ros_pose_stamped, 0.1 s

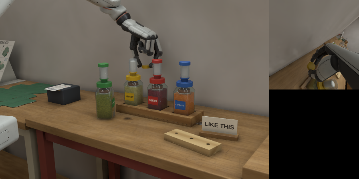R 711 -376 185, 2 -2 -100, 5 -100 2, 33, tips 22 39 177, 34 94 178, 9 92 178, -14 59 84, -31 57 76. Base. Camera -568 -695 393, 93 27 -24, 27 -96 -3
pose: {position: {x: 0.7106, y: -0.3760, z: 0.1846}, orientation: {x: 1.000, y: 0.025, z: 0.008, w: 0.010}}
gripper: {position: 0.0327}
thumb: {thumb_x: 0.0217, thumb_y: 0.0391, thumb_z: 0.1766}
index: {index_x: 0.0341, index_y: 0.0943, index_z: 0.1782}
middle: {middle_x: 0.0088, middle_y: 0.0919, middle_z: 0.1776}
ring: {ring_x: -0.0140, ring_y: 0.0587, ring_z: 0.0843}
little: {little_x: -0.0309, little_y: 0.0574, little_z: 0.0764}
base: {forward: 0.0000, left: 0.0000, turn_left: 0.000}

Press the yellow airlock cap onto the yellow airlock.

pose: {position: {x: 0.6877, y: -0.3696, z: 0.2270}, orientation: {x: 0.997, y: 0.073, z: 0.007, w: 0.009}}
gripper: {position: 0.0175}
thumb: {thumb_x: 0.0227, thumb_y: 0.0455, thumb_z: 0.1752}
index: {index_x: 0.0332, index_y: 0.0902, index_z: 0.1773}
middle: {middle_x: 0.0088, middle_y: 0.0905, middle_z: 0.1774}
ring: {ring_x: -0.0141, ring_y: 0.0597, ring_z: 0.0832}
little: {little_x: -0.0302, little_y: 0.0580, little_z: 0.0758}
base: {forward: -0.0001, left: 0.0000, turn_left: 0.000}
